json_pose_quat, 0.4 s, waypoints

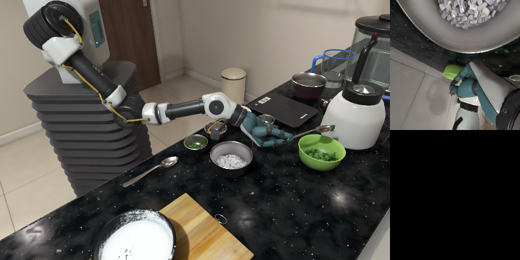R 703 -329 98, 89 -40 22, 29 12 -95, 0, tips 16 40 124, 17 52 125, 6 45 63, -10 43 55, -22 41 51. Camera 504 -908 544, -9 81 -58, 100 7 -5
{"arm": {"position": [0.703, -0.329, 0.098], "rotation": [0.498, -0.279, 0.560, -0.601], "gripper": 0.000, "thumb": [0.016, 0.040, 0.124], "index": [0.017, 0.052, 0.125], "middle": [0.006, 0.045, 0.063], "ring": [-0.010, 0.043, 0.055], "little": [-0.022, 0.041, 0.051]}}

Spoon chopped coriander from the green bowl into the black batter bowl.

{"arm": {"position": [0.679, -0.338, 0.106], "rotation": [0.471, -0.254, 0.572, -0.621], "thumb": [0.020, 0.062, 0.115], "index": [0.021, 0.030, 0.115], "ring": [-0.010, 0.043, 0.056], "little": [-0.021, 0.041, 0.051]}}
